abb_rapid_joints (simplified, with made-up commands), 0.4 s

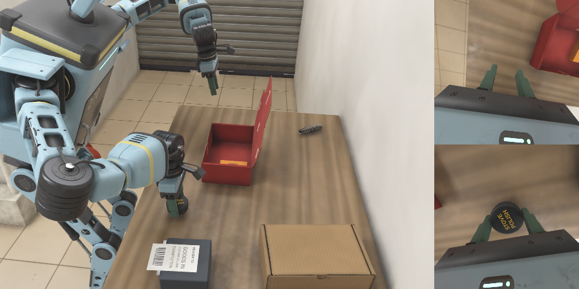R joints 103 62 -100 127 69 -76 72, 392 -269 36, 8 -1 -100, -6 -100 0, 63. L joints 142 47 -122 122 90 -67 68, 460 218 163, 19 -1 -98, -5 -100 0, 41. Torso joints 429. Base. Camera 560 -1042 799, -6 82 -58, 100 7 1
T_ROB_R: MoveAbsJ [102.6,61.9,-100.4,126.8,68.5,-75.7,72.0], v10, fine, tool0;
T_ROB_R: g_MoveTo 62.9;
T_ROB_L: MoveAbsJ [141.8,47.3,-122.3,121.8,89.5,-66.6,68.2], v10, fine, tool0;
T_ROB_L: g_MoveTo 40.5;
Set_torso [428.8];
Set_base [0.0,0.0,0.0];

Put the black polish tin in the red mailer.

T_ROB_R: MoveAbsJ [110.9,54.9,-96.4,119.6,79.5,-81.5,69.3], v300, fine, tool0;
T_ROB_R: g_MoveTo 58.0;
T_ROB_L: MoveAbsJ [142.1,47.4,-122.2,121.9,89.7,-66.8,68.2], v10, fine, tool0;
Set_torso [427.5];
Set_base [-0.2,0.0,0.0];
